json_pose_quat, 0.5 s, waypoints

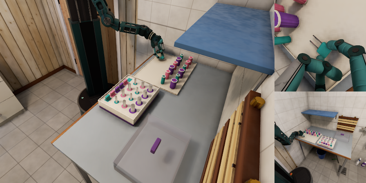R 436 421 888, 51 27 -82, -74 -35 -57, 33, tips 0 30 106, 21 12 153, -19 11 152. Base. Camera 1219 -283 1468, -62 39 -68, 50 87 4
{"arm": {"position": [0.436, 0.421, 0.888], "rotation": [0.261, -0.809, 0.505, -0.150], "gripper": 0.033, "thumb": [0.000, 0.030, 0.106], "index": [0.021, 0.012, 0.153], "middle": [-0.019, 0.011, 0.152]}, "base": [0.000, 0.000, 0.000]}

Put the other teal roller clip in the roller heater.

{"arm": {"position": [0.461, 0.348, 0.928], "rotation": [0.306, -0.677, 0.667, -0.056], "gripper": 0.019, "index": [0.008, 0.004, 0.147], "middle": [-0.006, 0.003, 0.146]}}
